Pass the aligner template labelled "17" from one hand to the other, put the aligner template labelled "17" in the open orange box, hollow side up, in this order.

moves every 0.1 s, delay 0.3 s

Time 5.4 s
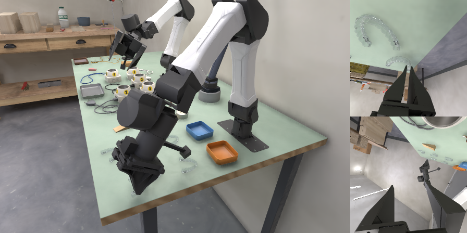C529 R441565463489526404585552505075 L476603338451583473549501413009

R528500474488481519491 L505462553529498507500
R528498473487481519500 L506467557531497506500
R528494472486481520483 L506470559532497506500
R526494473487481520500 L505472559531498506500
R525493472486481520485 L506475561532498506500
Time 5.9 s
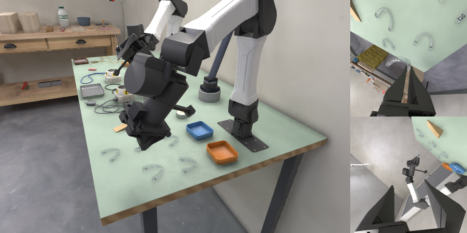C529 R453563449516505401560579514067 L479584360445583505549538422009

R525492472485481520500 L506481563534498506500
R526496473486481520493 L505486563534498507500
R527499473487481520500 L505491563533499507500
R526502474489482518500 L506495562532499507500
R521502479491485515500 L506499552527499506500
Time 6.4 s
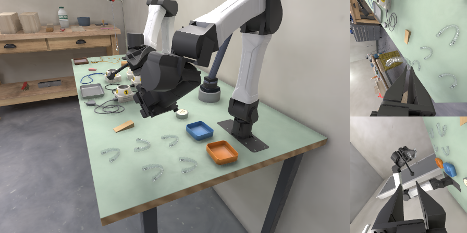C529 R465561436545495411528596509035 L481572388436564543546577455009

R516502484493489511500 L506501539520500504500
R510502490496493507500 L504501523512501503500
R506503494498495503500 L504500513506501502500
R503503496 L503500507
hold
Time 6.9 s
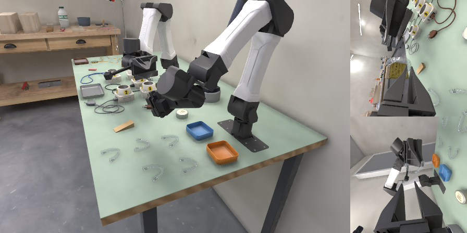C529 R475561425567496426501600496028 L483571413430532564540592498009

hold
hold
R503499493498499501500
R506498486497499500497
R509499480
R510501477498499499500
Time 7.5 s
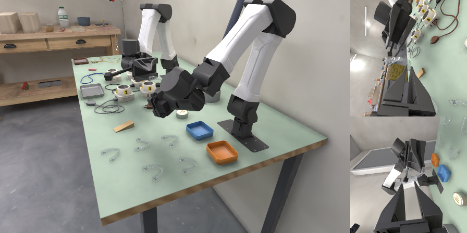C529 R477562424570497428499600494028 L483571416430528566539592502009

R510502477499499499500
R508504479500499499497
R506502485
R504502489 L502499503
R502502491
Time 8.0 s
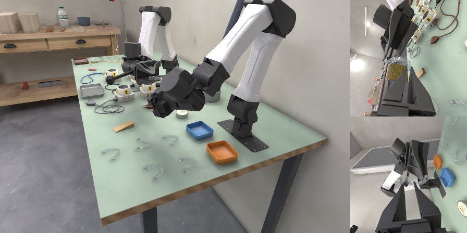C529 R480562416571495430499600492025 L483571416430528566539592502009

R501504492
R500504494
hold
hold
R500503496501501499486
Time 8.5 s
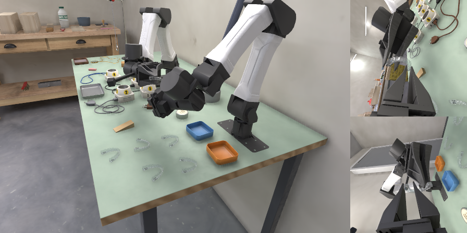C529 R483562412572494431499600491022 L483571416430528566539592502009

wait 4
R500506496503500499497
hold
hold
L503497504502501501512
hold
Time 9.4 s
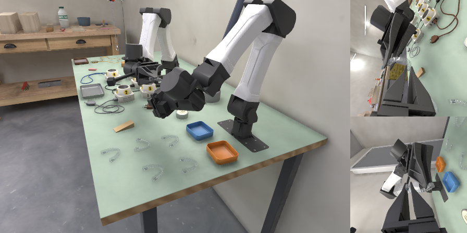C529 R482561412571494430499599490010 L483572416430528565539592502009

hold
hold
L503497502
L505497495501502500500
L509497485501501499500
L513494470499498500500
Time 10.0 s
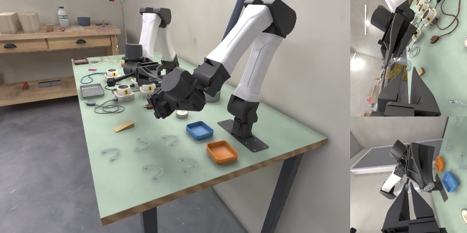C529 R482561412571494430499600490010 L483572416430528565539592503021

R502504496 L517492459495494502500
R512502490506501500500 L521492450487488503500
R524502483510502501500 L525494446480483502500
R537512474517503501500 L529498444478481500500
R544520467522504501500 L533499445478481499510
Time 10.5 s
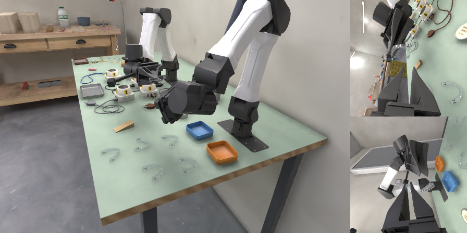C529 R483562412571494430499600491010 L489571406428531562540592501021

R548521464524504501500 L536500447479482496500
R549521462524504501500 L539501449480483494518
R550526462525505501500 L542503452483484492500
R551532463527505501500 L545505454486485491515
R551532464527504500500 L547506456487485490500
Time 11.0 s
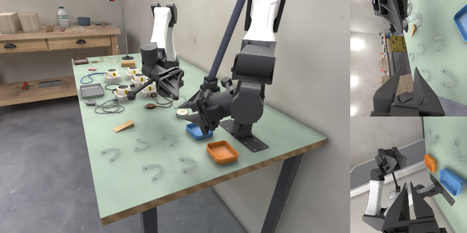C529 R502571398568519429499597526010 L504571377415548521544588482042

R549530466526504500500 L550505456487486489511
R542524474522504501500 L553503456486486487500
R532520482517503501500 L555501456486486486503
R520515490511501500500 L557501461487486485500
R512511496507500500500 L559501464489486485500
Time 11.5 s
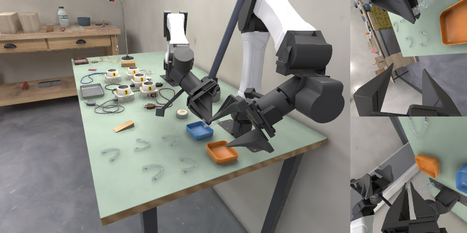C529 R525582380563547438502579562010 L526574355422561486562574475072

L561499467491487484500
L563496469492487483500
L564495472493487482500
L563496476494487482500
L555498481496490484500
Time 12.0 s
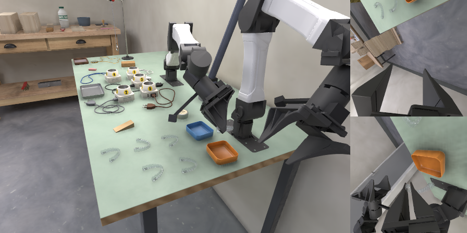C529 R532584376562554444502571570010 L553574339444572460583553480075

L544498486497492488500
L528498490498495492500
hold
hold
L506499496
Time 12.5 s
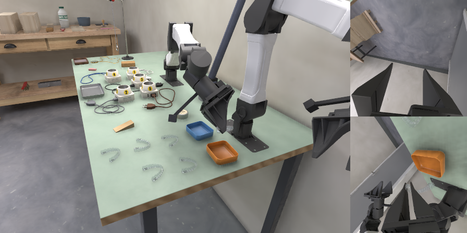C529 R532584376562554444502571570010 L576573331470580448595531493075

R500509499
R499512496501502500500
R498517493500502500500
R499524493
R499532496502501500500
R499534499
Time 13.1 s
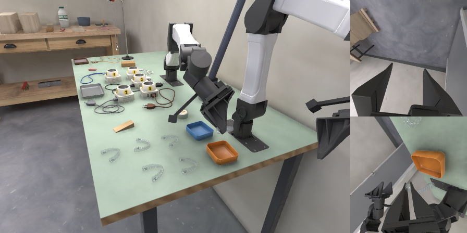C529 R532585376562554444502571570010 L577573330471580447595530493075

R498533500
R497527500
R498522500
R498520501
R497519502
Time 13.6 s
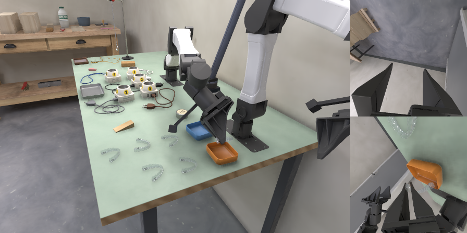C529 R532593374562553443503572570010 L577573330471580447595530493075

hold
hold
hold
R497510499501500500500
R497508499501499500500
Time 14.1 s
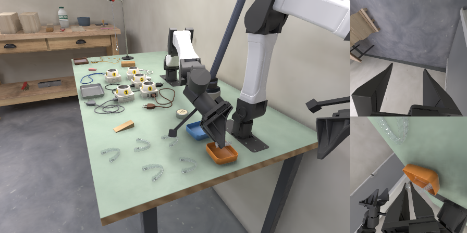C529 R532596374562554443503571570010 L577573330471580447595530493075

R497507499
R497506499501499500511
hold
hold
hold
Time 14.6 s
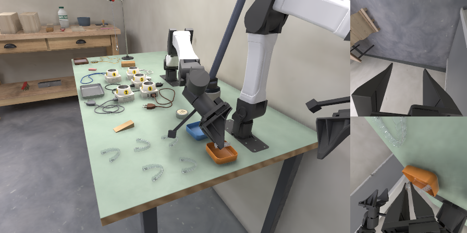C529 R531597374562554443503571570010 L577573330471580447595530493075

R499503500
R498490501499500500500
R496477505499500501512
R491467514501500503500
R485460524504501506527
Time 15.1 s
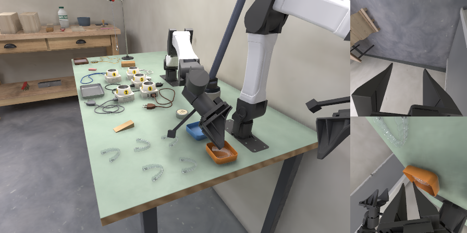C529 R531596374562554443503571570021 L577573330471580447595530493075

R479457535507501510500
R476458541509501513520
R477463539508501513500
R480470531506501510500
R487479518503500506500
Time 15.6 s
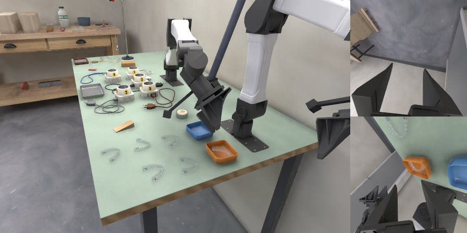C529 R526585384557564448496565576071 L577573330471580447595530493075

R493485508
hold
hold
hold
hold
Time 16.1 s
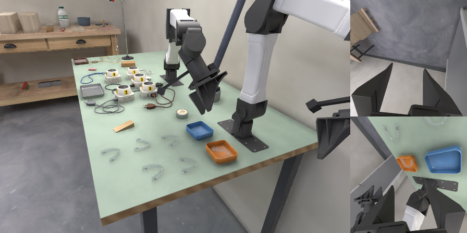C529 R521579394549575455490556582075 L577573330471580447595530493075

hold
hold
hold
hold
hold
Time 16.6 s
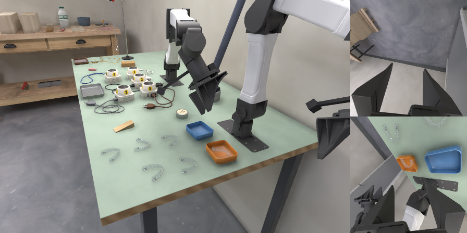C529 R521579394549575455490556582075 L577573330471580447595530493075

hold
hold
hold
hold
hold
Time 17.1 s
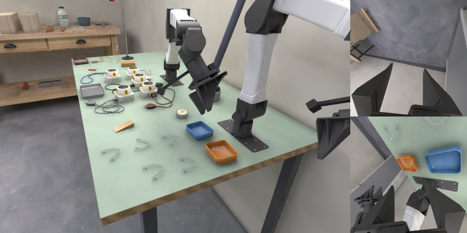C529 R521579394549575455490556582075 L577573330471580447595530493075

done
